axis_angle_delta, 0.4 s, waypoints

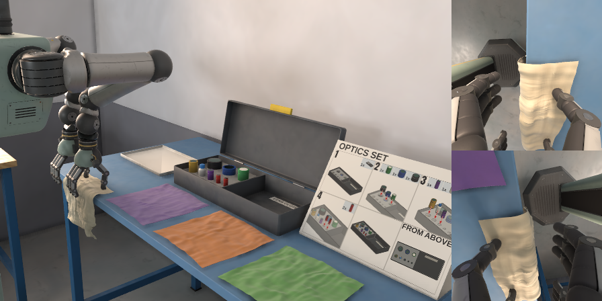R 279 -18 19, -5 1 -100, -99 11 5, 88, tips 0 -54 144, 23 52 147, 0 52 147, -23 52 147. L 288 128 20, -5 0 -100, 99 -11 -5, 88, tips 0 54 145, 23 -53 147, 0 -53 147, -23 -52 147. Base. Camera -426 -1441 647, 66 69 -30, 73 -69 2

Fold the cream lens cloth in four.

right position: -0.9 0.0 -0.1; rotation: -0.08 1.00 -0.05 0.5; gripper: 8.7; thumb: 0.0 0.2 0.1; index: 0.0 0.0 0.0; middle: 0.0 0.0 0.0; ring: 0.0 0.0 0.0
left position: -1.0 0.1 -0.1; rotation: 0.22 0.97 -0.07 0.5; gripper: 8.7; thumb: 0.0 -0.2 0.1; index: 0.0 0.0 0.0; middle: 0.0 0.0 0.0; ring: 0.0 -0.1 0.0
base: 0.0 0.0 0.0
